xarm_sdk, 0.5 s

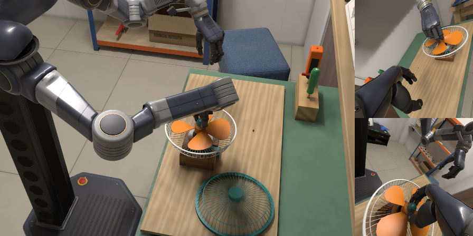R 513 -17 170, 0 0 -100, -45 89 1, 24, tips 15 27 124, 24 66 125, 6 66 125, -10 40 66, -21 40 59. L 481 259 217, 0 0 -100, -81 58 0, 48, tips 15 -15 124, 23 -78 126, 6 -78 126, -10 -40 66, -21 -40 59. Base. Camera 642 -917 1052, -16 70 -69, 98 22 0
right.set_servo_cartesian([512.9, -17.0, 169.7, 179.7, -0.1, -153.5])
right.set_gripper_position(209)
right.move_thumb(14.9, 27.1, 124.1)
right.move_index(23.5, 65.6, 125.3)
right.move_middle(6.4, 66.0, 124.9)
right.move_ring(-10.0, 40.1, 66.0)
right.move_little(-21.0, 39.6, 59.4)
left.set_servo_cartesian([481.2, 258.7, 217.0, -179.8, -0.2, -125.7])
left.set_gripper_position(428)
left.move_thumb(14.5, -14.9, 124.3)
left.move_index(23.5, -78.4, 125.8)
left.move_middle(5.9, -78.2, 125.5)
left.move_ring(-9.7, -40.1, 66.0)
left.move_little(-21.5, -39.6, 59.2)
base.move(0.0, 0.0, 0.0)

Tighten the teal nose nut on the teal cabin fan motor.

right.set_servo_cartesian([512.5, -16.3, 170.3, 180.0, 0.2, -141.3])
right.set_gripper_position(34)
right.move_thumb(17.0, 44.4, 118.9)
right.move_index(22.7, 56.7, 123.0)
right.move_middle(5.9, 57.6, 122.0)
right.move_ring(-10.0, 40.0, 63.0)
right.move_little(-21.0, 39.6, 57.4)
left.set_servo_cartesian([480.8, 259.0, 217.1, -179.8, -0.2, -125.7])
left.move_thumb(14.6, -14.8, 124.3)
left.move_index(23.5, -79.0, 125.8)
left.move_middle(5.8, -78.5, 125.4)
left.move_ring(-9.8, -40.2, 65.8)
left.move_little(-21.2, -39.5, 59.2)
base.move(-0.2, -0.1, 0.0)
